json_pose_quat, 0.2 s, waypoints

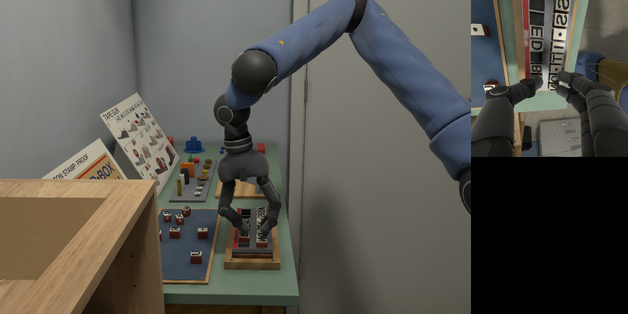R 529 -469 84, -16 7 -98, -91 37 17, 24, tips 0 -24 176, 15 23 178, -15 24 178. Base. Camera 876 383 523, -32 -90 -29, -94 34 -1
{"arm": {"position": [0.529, -0.469, 0.084], "rotation": [0.048, 0.557, -0.826, -0.073], "gripper": 0.024, "thumb": [0.000, -0.024, 0.176], "index": [0.015, 0.023, 0.178], "middle": [-0.015, 0.024, 0.178]}, "base": [0.000, 0.000, 0.000]}

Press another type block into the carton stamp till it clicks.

{"arm": {"position": [0.531, -0.469, 0.077], "rotation": [0.049, 0.557, -0.825, -0.075], "gripper": 0.026}}
